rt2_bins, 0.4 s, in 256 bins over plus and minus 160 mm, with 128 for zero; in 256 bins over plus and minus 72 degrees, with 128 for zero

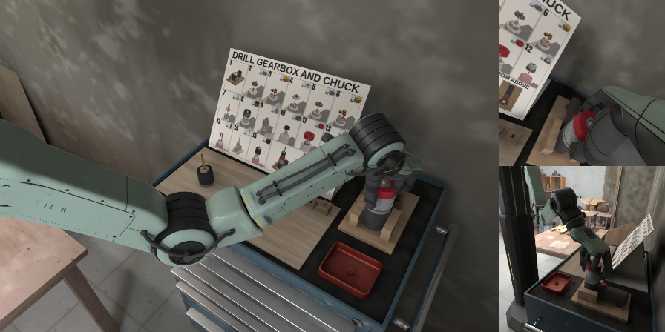R 713 -327 113, 0 0 -100, 99 -11 0, 49, tips 19 22 149, 31 89 150, 8 90 150, -13 51 68. Base. Camera 129 -502 711, 53 52 -67, 67 -74 -5

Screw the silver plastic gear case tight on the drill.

0 128 128 128 128 128 73 182 129 132 127 127 127 127 128 127 128 128 128 128 128 128 128
